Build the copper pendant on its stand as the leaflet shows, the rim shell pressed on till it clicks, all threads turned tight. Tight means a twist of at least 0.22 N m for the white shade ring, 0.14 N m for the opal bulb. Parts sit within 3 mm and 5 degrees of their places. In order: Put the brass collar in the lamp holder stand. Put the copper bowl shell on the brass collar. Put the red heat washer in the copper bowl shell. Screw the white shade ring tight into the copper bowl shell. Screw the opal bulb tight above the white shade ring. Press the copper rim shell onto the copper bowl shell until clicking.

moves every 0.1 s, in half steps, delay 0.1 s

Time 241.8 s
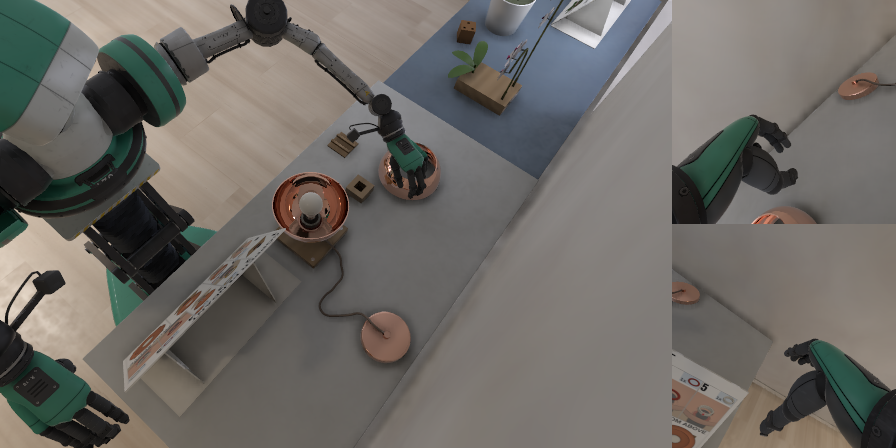C563 R421679265500600500578500437096t515488623i521606624m504606625r487607622l472604602e326670272 L562738398521594472444535575032t515477625i523430626m506429625r490460566l479461560e471673467

L500498500
hold
B500506500
B500517500
B500531500
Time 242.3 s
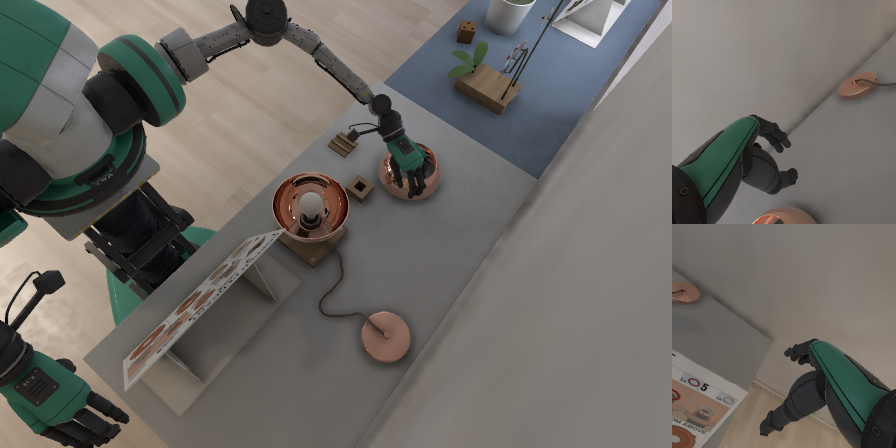C563 R421680265500600500578500437096t515488623i521606624m504606625r487607622l472604602e326670273 L562738398521594472444535575032t515477625i523430626m506429625r490460566l479461560e471673467

B500542500
B500549500
B499549500
B499544500
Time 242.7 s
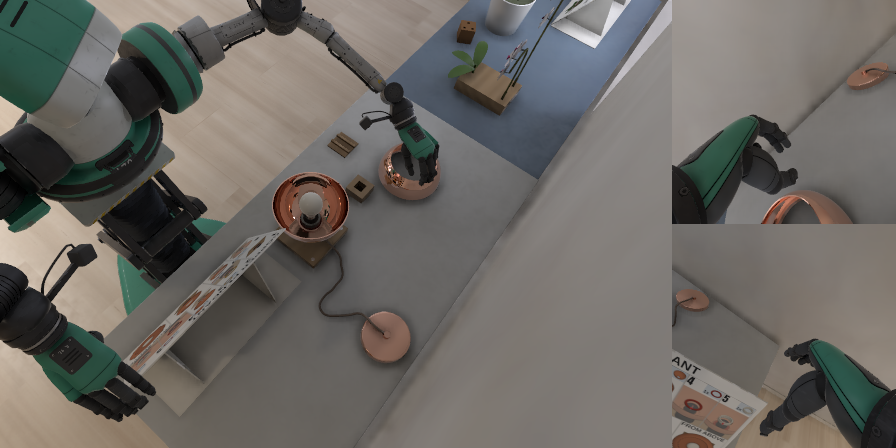C563 R431679277500600500578500437096t515488623i521606624m504606625r487607622l472604602e335670284 L572738410521594472444535575032t515477625i523430626m506429625r490460566l479461560e481673479

B500534500
B500520500
hold
hold
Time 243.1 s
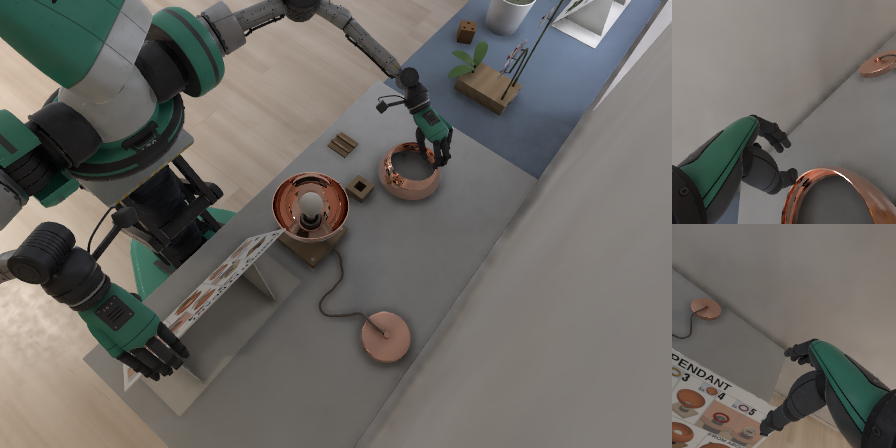C563 R440679289500600500578500437096t515488623i521606624m504606625r487607622l472604602e344670295 L581739422521594471444535575032t515477625i523430626m506429625r490460566l479461560e489673490

hold
hold
hold
L503518504
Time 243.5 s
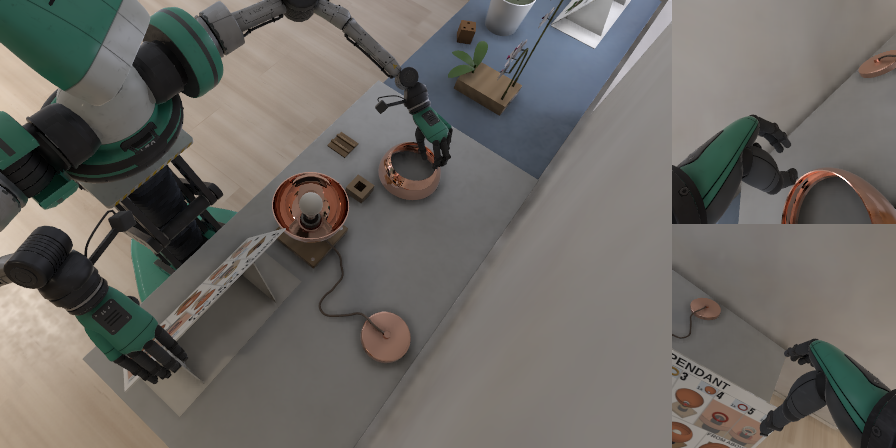C563 R439680288500600500578500437096t515488623i521606624m504606625r487607622l472604602e344670296 L580738421521594472444535575032t515477625i523430626m506429625r490460566l479461560e489673490

L500532500
L500540498
L500532498
L502520502
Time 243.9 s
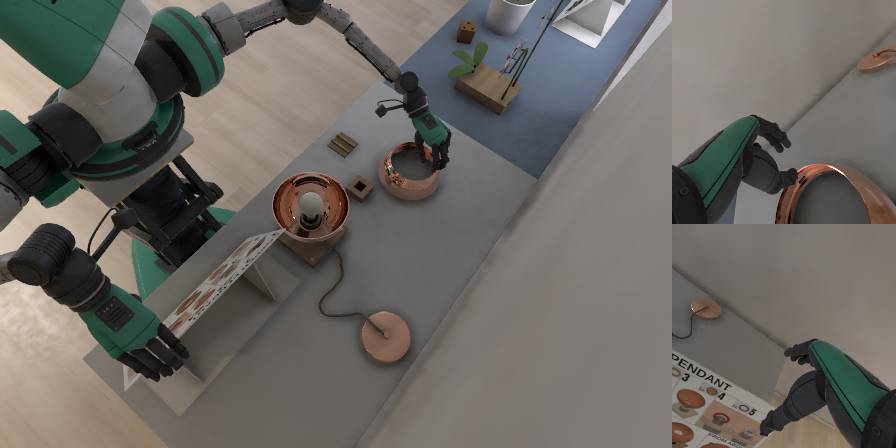C563 R439679288500600500578500437096t515488623i521606624m504606625r487607622l472604602e344670296 L580743421521594472444535575032t515477625i523430626m506429625r490460566l479461560e490675489

hold
hold
hold
hold
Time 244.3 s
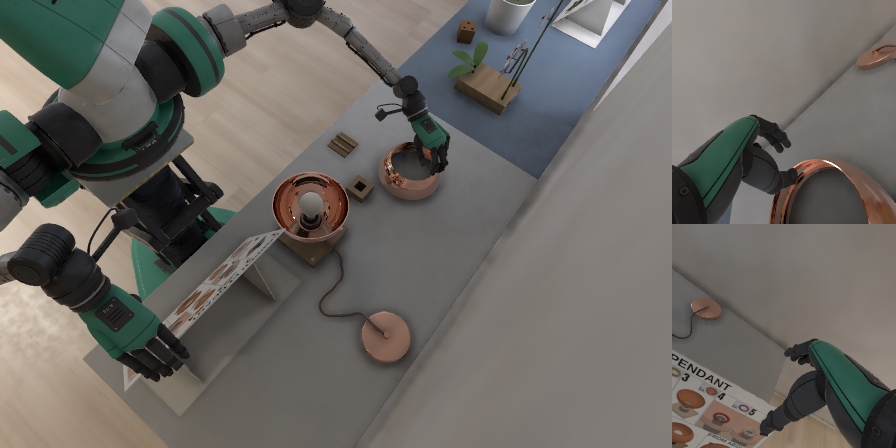C563 R440679288500600500578500437096t515488623i521606624m504606625r487607622l472604602e344670296 L581746421521594472444535575032t515477625i523430626m506429625r490460566l479461560e491677489

hold
hold
L500498498
hold
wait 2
